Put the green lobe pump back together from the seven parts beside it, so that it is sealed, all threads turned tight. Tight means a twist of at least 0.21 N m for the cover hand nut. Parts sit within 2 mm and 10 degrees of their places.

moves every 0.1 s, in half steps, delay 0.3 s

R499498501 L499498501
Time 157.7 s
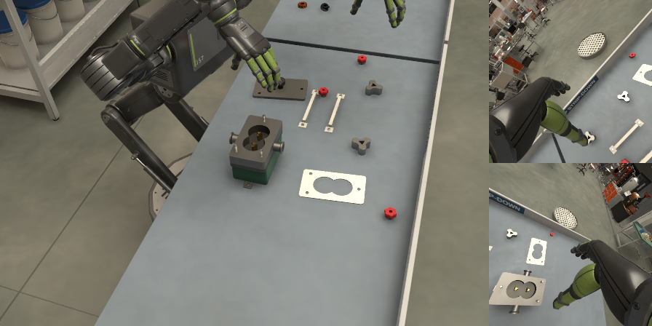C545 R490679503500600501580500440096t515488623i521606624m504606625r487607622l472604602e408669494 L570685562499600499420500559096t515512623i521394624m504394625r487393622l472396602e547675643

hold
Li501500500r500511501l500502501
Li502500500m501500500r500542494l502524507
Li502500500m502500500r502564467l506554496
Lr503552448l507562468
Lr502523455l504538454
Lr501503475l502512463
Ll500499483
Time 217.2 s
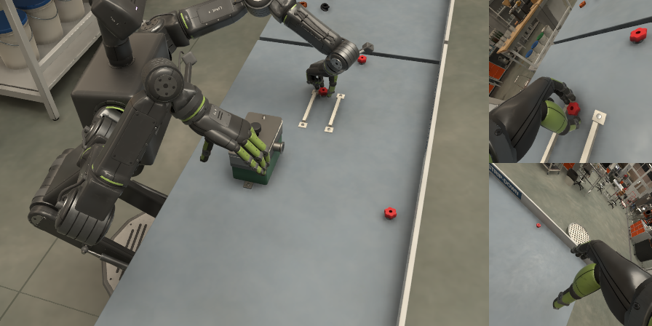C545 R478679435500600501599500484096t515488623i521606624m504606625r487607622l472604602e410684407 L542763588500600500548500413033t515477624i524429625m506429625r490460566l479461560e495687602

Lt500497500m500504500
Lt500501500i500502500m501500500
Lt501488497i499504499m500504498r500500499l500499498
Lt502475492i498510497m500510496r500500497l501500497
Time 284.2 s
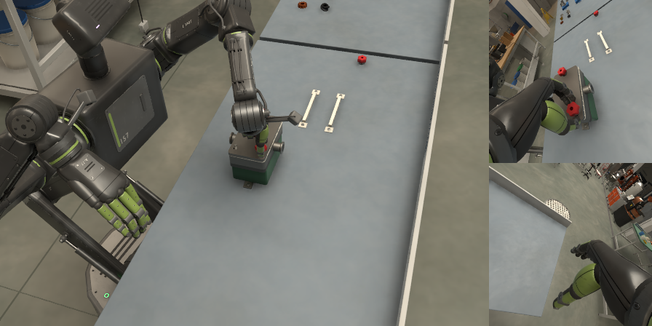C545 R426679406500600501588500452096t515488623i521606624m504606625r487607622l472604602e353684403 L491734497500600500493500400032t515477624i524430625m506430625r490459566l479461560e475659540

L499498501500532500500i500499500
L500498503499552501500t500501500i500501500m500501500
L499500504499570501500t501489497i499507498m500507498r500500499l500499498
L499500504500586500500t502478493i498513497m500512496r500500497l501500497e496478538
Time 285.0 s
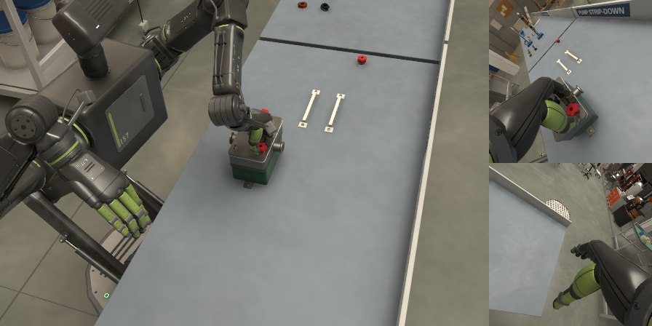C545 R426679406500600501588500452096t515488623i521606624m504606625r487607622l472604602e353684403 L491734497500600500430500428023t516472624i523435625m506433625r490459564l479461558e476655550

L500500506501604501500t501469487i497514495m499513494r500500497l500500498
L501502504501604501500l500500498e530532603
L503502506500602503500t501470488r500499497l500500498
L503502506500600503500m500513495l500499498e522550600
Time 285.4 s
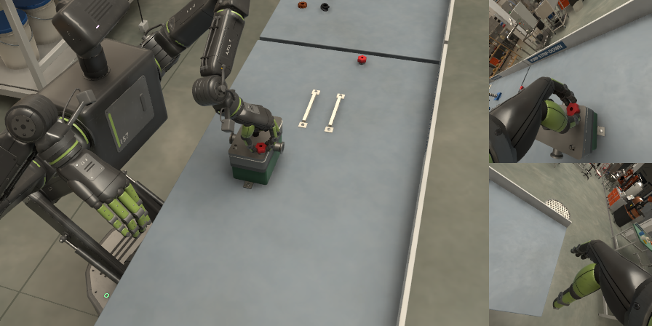C545 R426679406500600501588500452096t515488623i521606624m504606625r487607622l472604602e353684403 L490734497500600500400500499022t517472624i524436625m506434625r490460561l479461555e483657569

L503502506500596503500
L503502506501588501500t500470488r500499498l500499499
L503502503500582503500
L503502503500578503500
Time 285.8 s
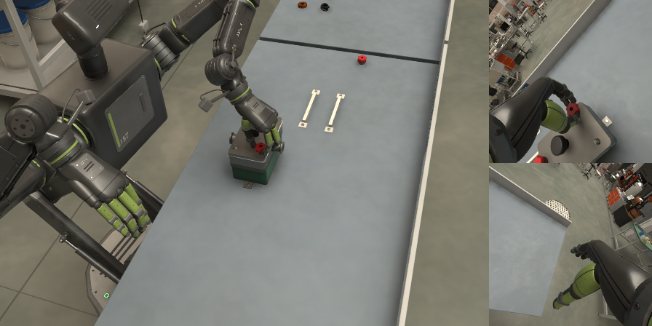C545 R426679406500600501588500452096t515488623i521606624m504606625r487607622l472604602e353684403 L490734497500600500428500570022t517471624i523435625m506434624r490459558l479460552e488667590

L503502503500578503500r499499499l500499499e527572515
L503502500500580503500e535590498
L503500500501586504500e538598479
L503500500501596504500
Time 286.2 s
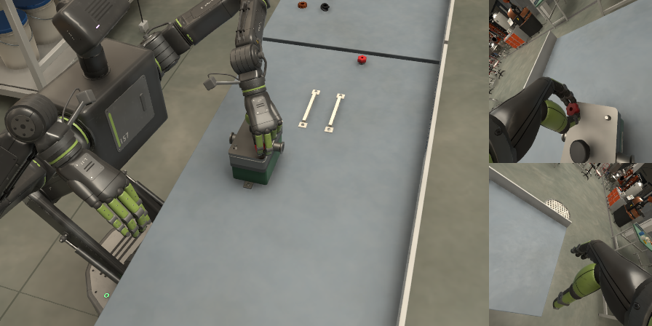C545 R426679406500600501588500452096t515488623i521606624m504606625r487607622l472604602e353684403 L491734498501600500482500598022t516471624i523435625m506433625r490458556l478460552e492680597

L503500500501604504500
L503500497500606503500
L503500497500606503500
L503498497501606504500e509506400
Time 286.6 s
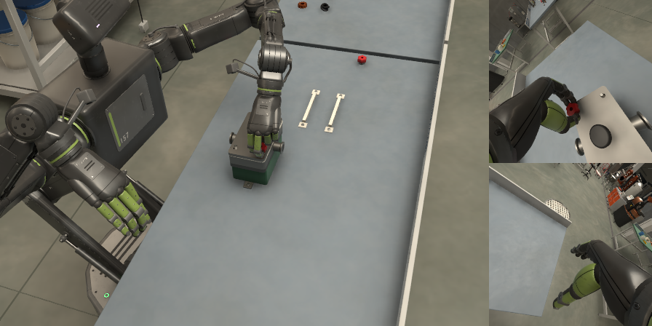C545 R426679406500600501588500452096t515488623i521606624m504606625r487607622l472604602e353684403 L491734498501600500548499588022t516471624i523435625m506433625r490458556l478459551e499696589

L503498497503606503500t499470488r500499500e501490397
L501498496501604501500
L501498496501602501500e488486404
L500498497503600500500e480458415
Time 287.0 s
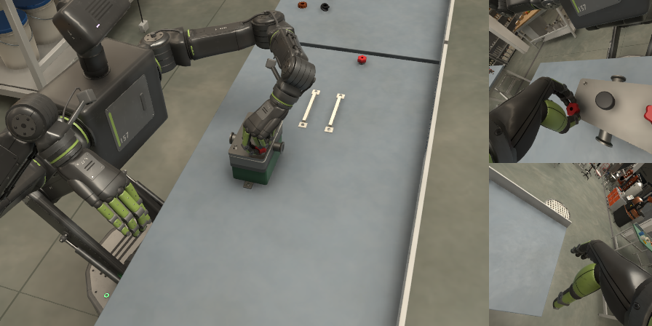C545 R426679406500600501588500452096t515488623i521606624m504606625r487607622l472604602e353684403 L492734498501600499596500527022t517471624i523435625m506433625r490457556l478459551e501698570

L500496497503598500500e466416427
L500496497503600500500t498471488i498516495e452396435
L499496499503594500500e450410445
L497496500501580501500e462440462
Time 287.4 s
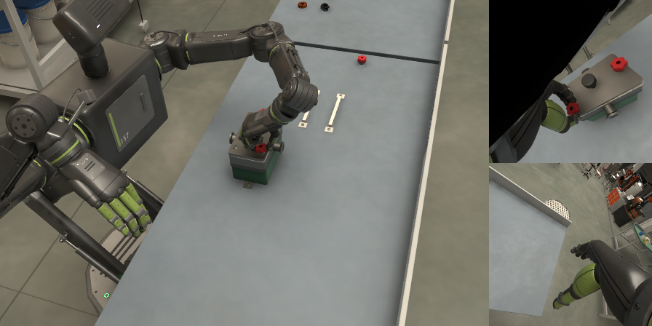C545 R427679406500600501588500452096t515488623i521606624m504606625r487607622l472604602e353684403 L492735498500600499588499452022t517470624i523434625m506433625r490457556l478459551e497688553

L497496500501556501500e474466477
L499496501501528501500
hold
Lt501473489i498515495
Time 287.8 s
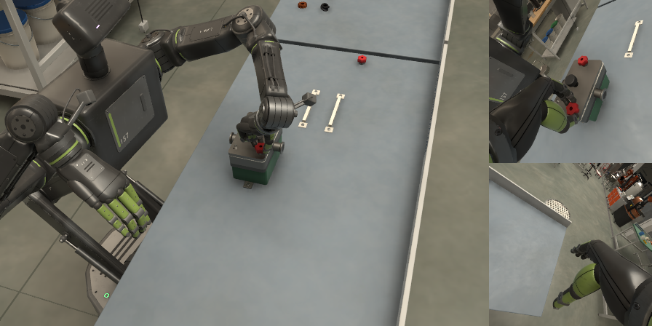C545 R426679406500600501588500452096t515488623i521606624m504606625r487607622l472604602e353684403 L492735498500600499540499409022t515470623i524434625m506432625r490457556l478459551e489675545

L496496501t500481494i499511497m500512496l500499500
Lt500488497i499506499m500507498
L496496501499496499500t500498500i499501500m500501500l500501500
L499496501499490499500t500501500i499498500m500498500l500501500
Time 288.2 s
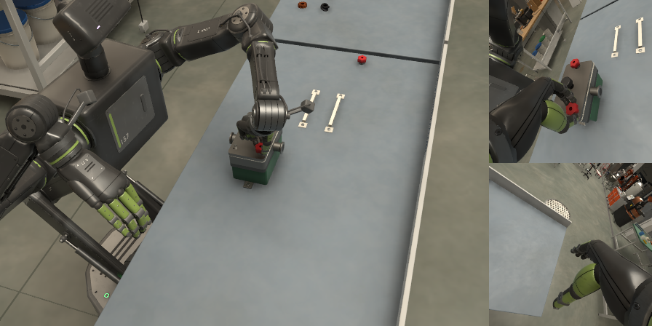C545 R427679406500600501588500452096t515488623i521606624m504606625r487607622l472604602e353684403 L492735498499600500534500406022t514470623i524435625m506432625r490457556l478459551e488674544

L499498501500482500500t500503500i500496500m500496500
L499498501500468500500t500508500i500492500m500493500r500501501l501500501
L499498501500448500500t501509500i500492500m500493500r500500503l501502503e506502511
L500498503499428499500t501506500i500495500m500498500r500501505l501500504
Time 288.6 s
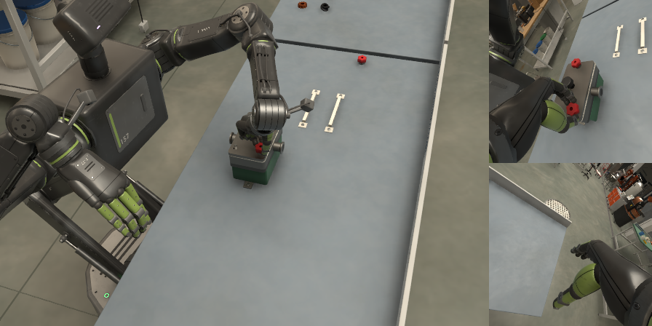C545 R426679406500600501588500452096t515488623i521606624m504606625r487607622l472604602e353684403 L492734498500600500539500408027t513473624i524433626m506430626r490457556l478459551e489675545

L500498506499410499500i500499500r500503505l501502504e514500540
L500500506497398500500r500502506l501501505
L499500504497394500500r500500503e531526579
L499500504500394500500r500500502e534544596
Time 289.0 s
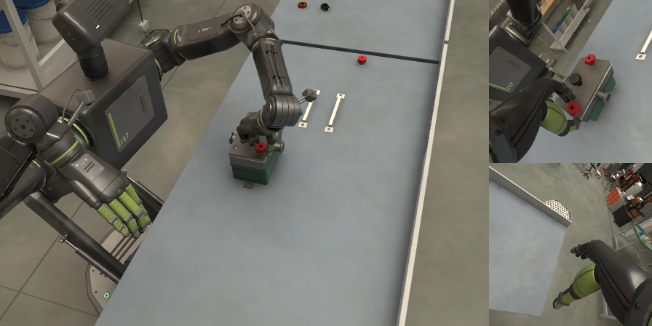C545 R426679406500600501588500452096t515488623i521606624m504606625r487607622l472604602e353684403 L492734497501600500575500434041t514481624i524425626m506424626r490458560l478460554e491675550

L499500504500394500500r500500502l500500502e529552605
L497498503499394499500
L497498503499392499500
L497498503499392499500
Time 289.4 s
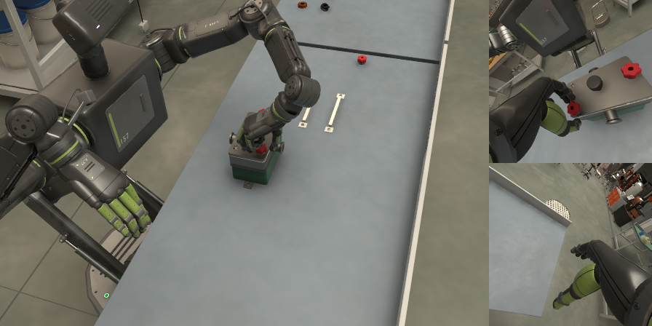C545 R427679406500600501588500452096t515488623i521606624m504606625r487607622l472604602e353684403 L492735498500600501600500508041t514481624i524426626m506425625r490459564l479461558e497683569

L499498504499392499500
L499500504499396499500e465452567
L497500503499406499500
L497498503499414499500e453424519
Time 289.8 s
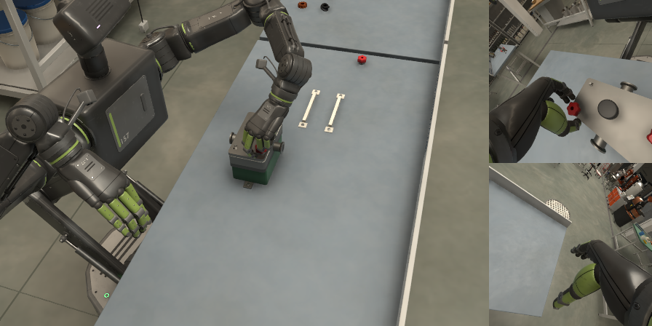C545 R426679406500600501588500452096t515488623i521606624m504606625r487607622l472604602e353684403 L492734498500600501562499578041t514481624i524426626m506425625r490459566l478461560e495680589

L500498503499420499500
L500496500499428499500e436402473
L500496500499432499500
L500498503500432500500
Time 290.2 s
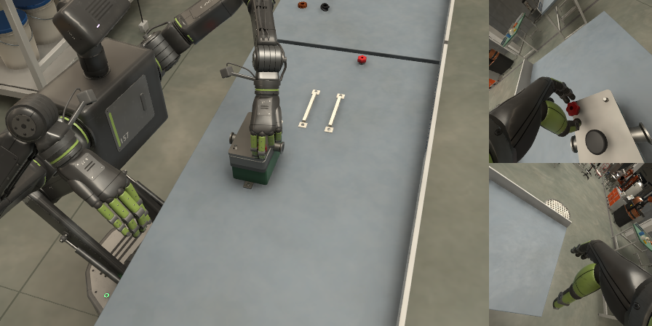C545 R426679406500600501588500452096t515488623i521606624m504606625r487607622l472604602e353684403 L491735498500600501498499600041t514481624i524426626m506425625r490459566l479461560e485664594

L501498504500432500500e436432439
L501498501499432499500e469468455
L501498501499428499500e497494463
L501498501499412499500e518508453
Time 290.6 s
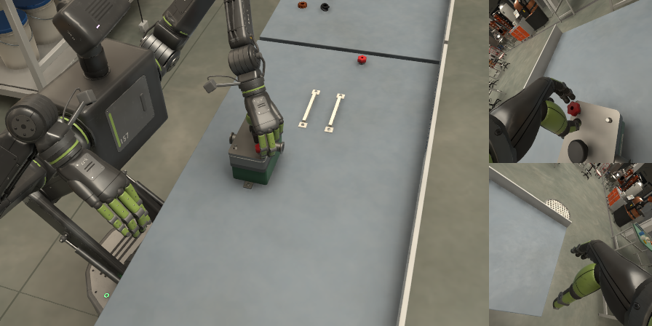C545 R426679406500600501588500452096t515488623i521606624m504606625r487607622l472604602e353684403 L491734498500600501450499587041t514481624i524426626m506425625r490459566l479461560e469645583

L500498500499398499500e532520436
L500498497499394499500e531526421
L499498499499392499500e517522409
L497498500499392499500e526536414
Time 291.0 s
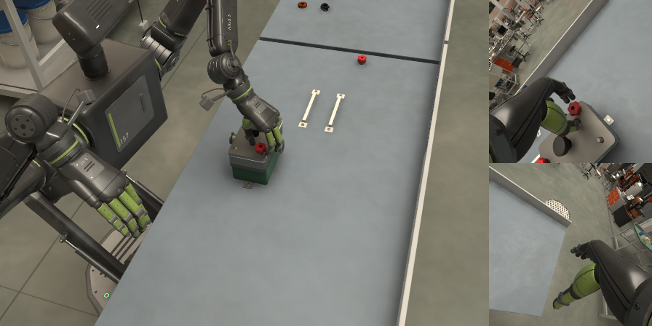C545 R426679406500600501588500452096t515488623i521606624m504606625r487607622l472604602e353684403 L491734498500600501409500542041t514481624i524426626m506425625r490459566l479461560e472646572

L497498500499392501500e538554425
L499500501499392501500
L499500501500392500500
L499498501499394499500e490518439
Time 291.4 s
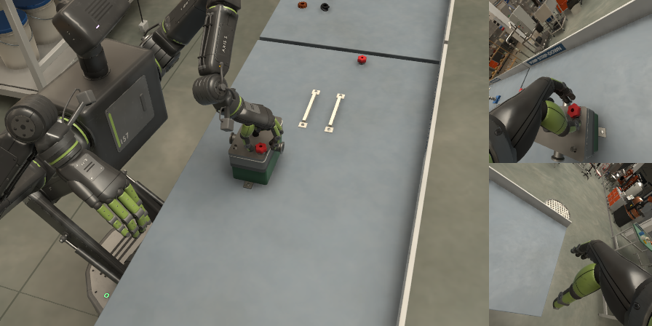C545 R426679406500600501588500452096t515488623i521606624m504606625r487607622l472604602e353684403 L491734497501600500407501463041t514481624i524426626m506425625r490459566l479461560e478654555

L499498501499400499500
L499498501499422499500e498516470
L500500503499446501500e489502477
L500498503499474501500
